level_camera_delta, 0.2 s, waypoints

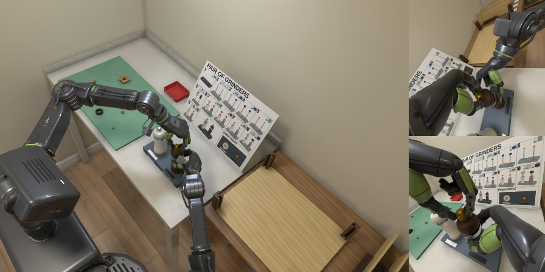R -27 1004 695, -62 57 53, 65 0 76, 41, tips 16 17 125, 24 73 126, 6 73 124, -10 43 56, -22 42 51. L -32 929 700, -1 100 0, -99 -1 11, 15, tips 15 -29 124, 23 -60 125, 6 -58 125, -10 -41 66, -22 -39 59. Base. Camera 1113, 6 78 63, 100 -7 0

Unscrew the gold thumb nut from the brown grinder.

R500500500500500500485t502532492i498486497m499483493r500499500l501499501 L500500499500454500485t502485496i499508498m499507497r500500497l501500497 B500500500
